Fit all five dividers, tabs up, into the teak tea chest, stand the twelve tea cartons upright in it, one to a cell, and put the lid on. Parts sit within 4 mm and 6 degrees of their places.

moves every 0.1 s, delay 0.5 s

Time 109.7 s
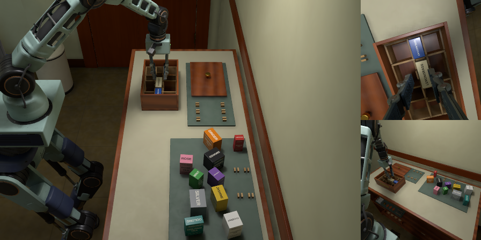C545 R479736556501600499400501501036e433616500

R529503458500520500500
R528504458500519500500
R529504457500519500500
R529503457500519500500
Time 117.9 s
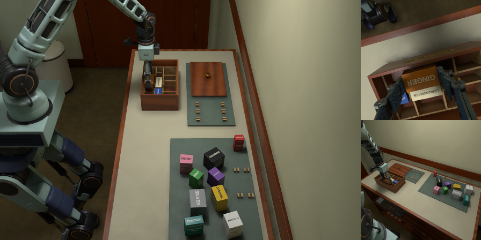C545 R466745559501600500499500600066e423614513

hold
hold
hold
hold
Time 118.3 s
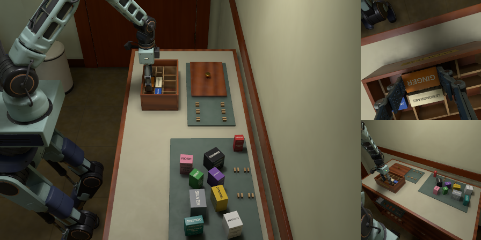C545 R466749559501600500499500600066e424616514

R500491500
R500482499
R504472496
R510468491500500500464
R522473480500500499500
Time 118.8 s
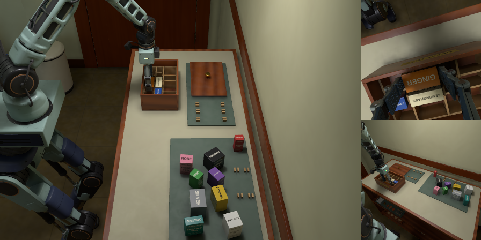C545 R466749559501600500499500600075e424616514

R532484470500500498500
R538492464499500496500
R538496464499500495500
R538499465500499495500
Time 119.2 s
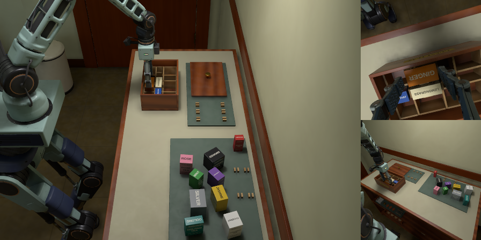C545 R467742558501600500499500600075e421612511

R540501464500499494500
R539502463500500494500
R537502465500500494500
R539502464500500494500
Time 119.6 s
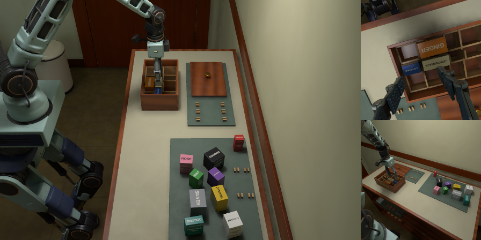C545 R480733547504600500499500600066e422609504

R539501464500499494500
R539501463500499494500
R539502463500500494500
R539502464500500494500
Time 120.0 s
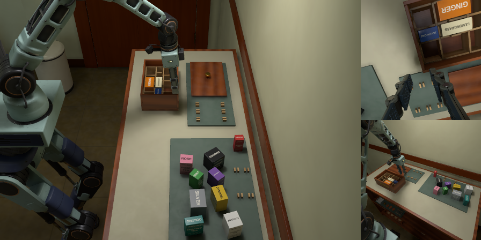C545 R497733531512599500498500600039e427610497

R539502464500500494500
R538502465500500494500
R538502465500500494500
R539504464500499494500
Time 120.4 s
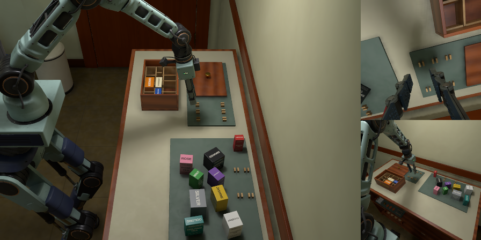C545 R514734515520598501497500600039e433613490

R539506464500499495500
R535508468500500496500
R531510471
R522512480500500498500
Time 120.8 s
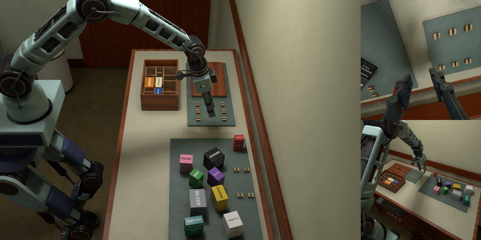C545 R531735499528596501497500600039e440619482

R513512489
R505508496
hold
hold
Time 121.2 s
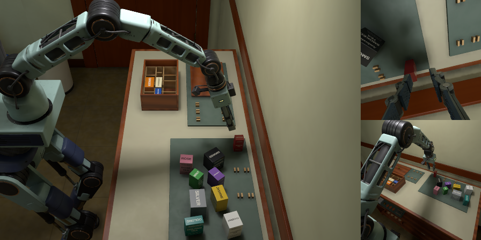C545 R548737484534594501496500600039e448629474

hold
R500500500
hold
R500505500
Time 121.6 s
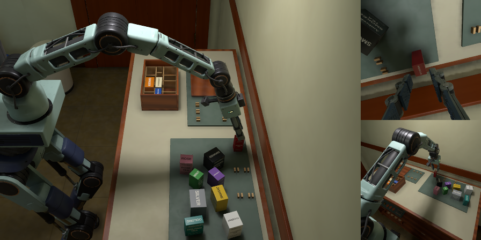C545 R555742478535593502496500600039e452637470

R500515500
R500520500
R500518500
R500511501
hold
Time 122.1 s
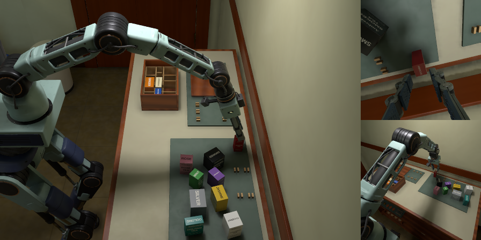C545 R555742478536593501496500600039e452637470

hold
R500500500499500500474
hold
R500500500500500500500
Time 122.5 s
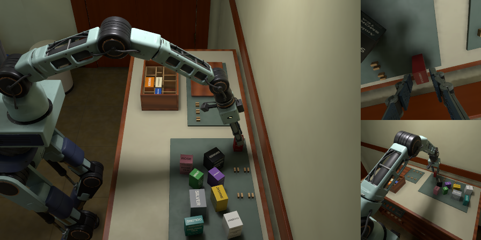C545 R555749478536593501496500600039e454640470

hold
hold
hold
hold
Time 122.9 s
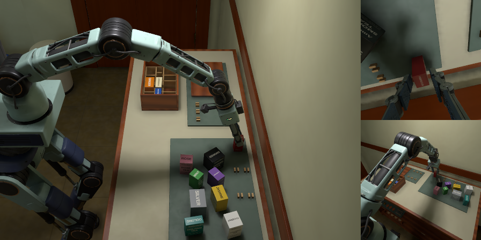C545 R555750478536593501496500600038e454641471

hold
R500491500
R500481500
R498469502500499500500
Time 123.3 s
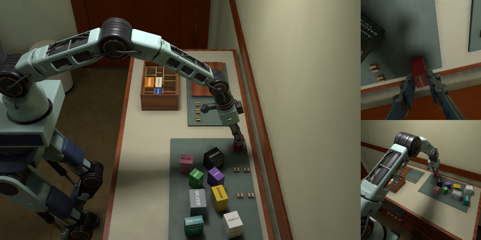C545 R555750478536593501496500600025e454641471

R495462506500496500500
R489459515500491500500
R482462523500487501500
R476469530500484501500
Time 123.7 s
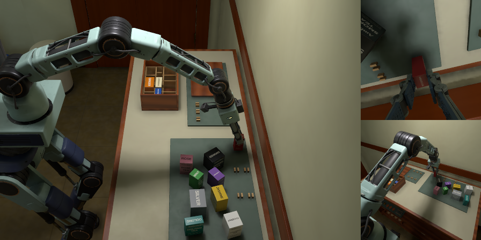C545 R555747478536593501496500600025e453640471

R471477535500481501500
R469485539500479501500
R468491540500480501500
R468496540501480501500
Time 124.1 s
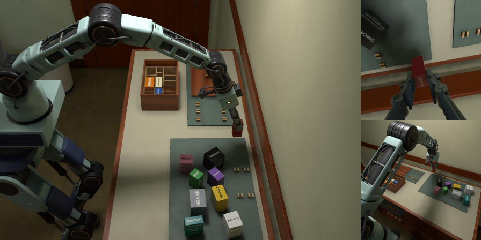C545 R551731483536593504487501599025e448630470

R468499540501480501500e491491494
R468500540500480501500e493493495
R467500540500480500500e494494498
R467500541501479500500e495495500
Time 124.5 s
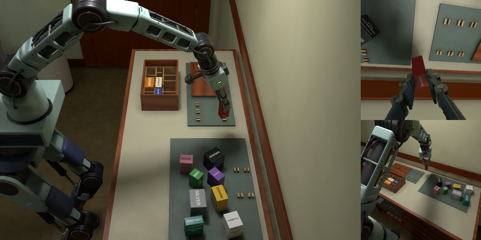C545 R538722498533593514459501591025e440618470

R468500540501480501500e497497502
R468500540500480501500e499499503
R467500541500480501500
R467500540501480500500
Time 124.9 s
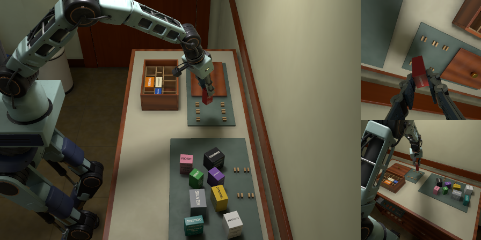C545 R524721516527593523434501575025e435613469

R467500540501480500500
R467501540500480501500
R467501540500480501500
R468502540500481500500
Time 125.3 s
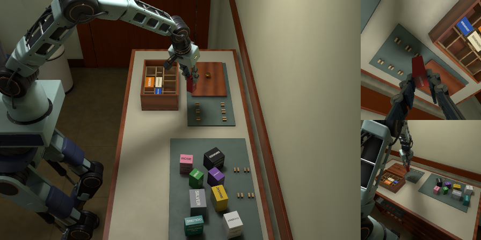C545 R509721534519593530414501551025e433611470

R468504538500484500500
R470507537501489500500
R474508532501493500500
R482510522
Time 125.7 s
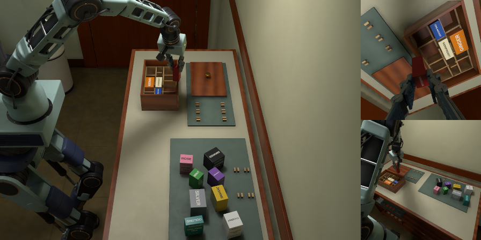C545 R494722552508594534403500522025e434612473

R490511512
R496508505
hold
hold
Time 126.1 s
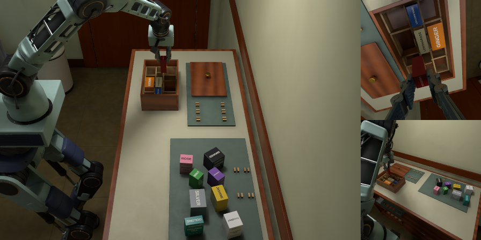C545 R480724568501593536400501501025e436614480

R500499500
hold
hold
R500505500
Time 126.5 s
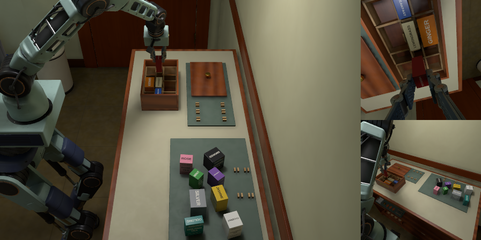C545 R476728573500593536400501500025e436615484

R500511500500500501500
R500513500
R500511500
R500507500
R500503500
R500503500
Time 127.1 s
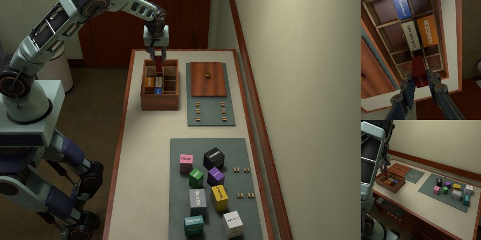C545 R476728573501593536400501500025e436616485

R500506500
R500509500
R500511500
R500511500
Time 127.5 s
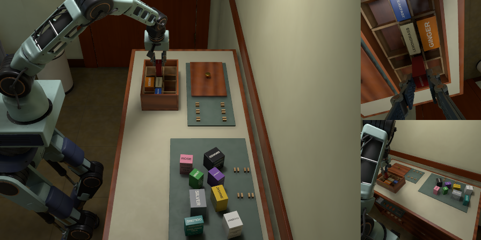C545 R476733573500593536400500500025e439618485

R500510500
R500506500
hold
hold
